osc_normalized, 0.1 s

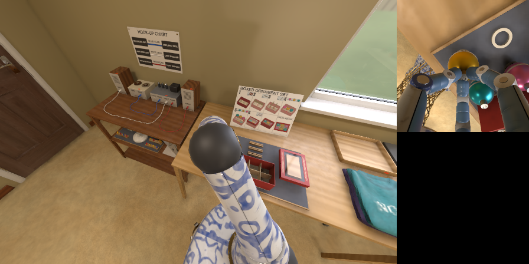R 395 230 82, 0 -1 -100, 51 -86 1, 8, tips 0 -11 147, 11 7 147, -10 6 146. Base. Camera 13 180 760, 61 24 -75, 36 -93 0

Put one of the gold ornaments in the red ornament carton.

[0.001, 0.000, 0.084, -0.001, 0.000, -0.006, 1.00, 0.000, 0.000, 0.000, 0.000, 0.000, 0.000, 0.000, 0.000, 0.000, 0.000, 0.000, 0.000]
